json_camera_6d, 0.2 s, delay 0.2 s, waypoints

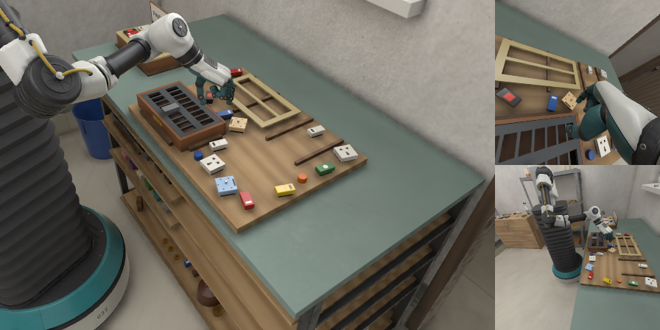R -83 -171 1120, -4 74 67, 100 -1 7, 33, tips 15 14 124, 15 80 126, 6 43 74, -10 40 66, -21 39 59. Base. Camera 743, 4 -74 -67
{"arm": {"position": [-0.083, -0.171, 1.120], "rotation": [-0.060, -0.673, 0.737, 0.997, -0.011, 0.071], "gripper": 0.033, "thumb": [0.015, 0.014, 0.124], "index": [0.015, 0.080, 0.126], "middle": [0.006, 0.043, 0.074], "ring": [-0.010, 0.040, 0.066], "little": [-0.021, 0.039, 0.059]}, "base": [0.000, 0.000, 0.000]}

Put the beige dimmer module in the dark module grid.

{"arm": {"position": [-0.025, -0.164, 1.127], "rotation": [0.151, -0.658, 0.738, 0.988, 0.129, -0.087], "gripper": 0.034, "thumb": [0.015, 0.014, 0.124], "index": [0.016, 0.081, 0.126], "middle": [0.006, 0.043, 0.074], "ring": [-0.010, 0.040, 0.065], "little": [-0.022, 0.040, 0.059]}, "base": [0.000, 0.000, 0.001]}
